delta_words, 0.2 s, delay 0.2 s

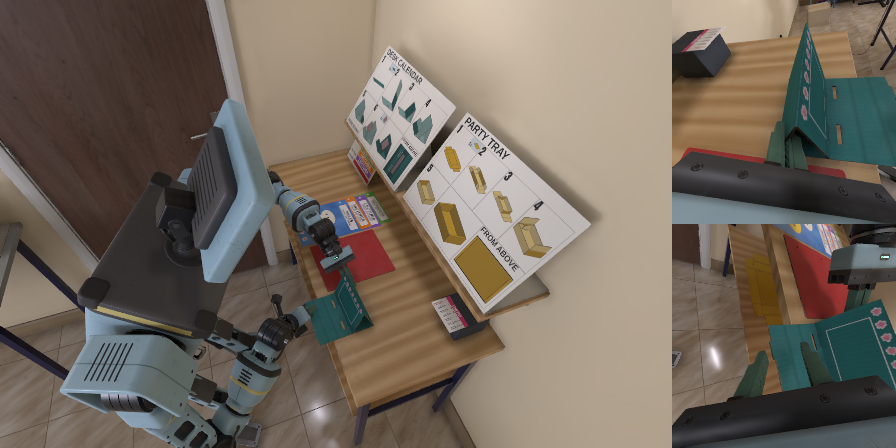R -93 1077 572, 37 65 66, 72 -65 24, 45. L 53 1058 667, 49 59 -64, -87 35 -34, 2. Base. Camera 1106, 0 75 66, 100 0 0

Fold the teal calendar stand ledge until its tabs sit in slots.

R left 14 down 6 away 6 tipnear 1 cw 2 tipright 5 L left 1 down 2 tipaway 0 close 2 B500500500
